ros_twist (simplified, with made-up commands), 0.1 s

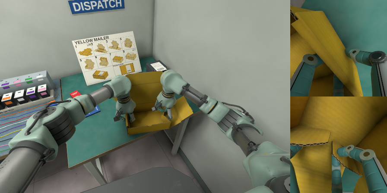R 544 -275 844, 14 -3 -99, 99 -4 15, 41, tips 0 -71 147, 7 1 141, -6 -3 140. L 560 -82 828, -1 -6 -100, 13 99 -6, 7, tips 0 21 144, 5 -4 141, -6 -4 141. Base. Head -18 44. Camera 104 -27 1430, 68 -22 -69, -31 -95 0

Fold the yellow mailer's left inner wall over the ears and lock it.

right_twist: {linear: {x: 0.000, y: 0.000, z: 0.000}, angular: {x: 0.00, y: 0.00, z: 0.00}}
right_gripper: {position: 0.025}
right_thumb: {thumb_x: 0.000, thumb_y: 0.000, thumb_z: 0.000}
right_index: {index_x: 0.000, index_y: 0.000, index_z: 0.000}
right_middle: {middle_x: 0.000, middle_y: 0.000, middle_z: 0.000}
left_twist: {linear: {x: 0.001, y: 0.008, z: 0.001}, angular: {x: -0.12, y: 0.00, z: -0.01}}
left_gripper: {position: 0.008}
left_thumb: {thumb_x: 0.000, thumb_y: 0.000, thumb_z: 0.000}
left_index: {index_x: 0.000, index_y: 0.000, index_z: 0.000}
left_middle: {middle_x: 0.000, middle_y: 0.000, middle_z: 0.000}
cmd_vel: {linear: {x: 0.000, y: 0.000}, angular: {z: 0.00}}
head: {pan: 0.00, tilt: 0.00}
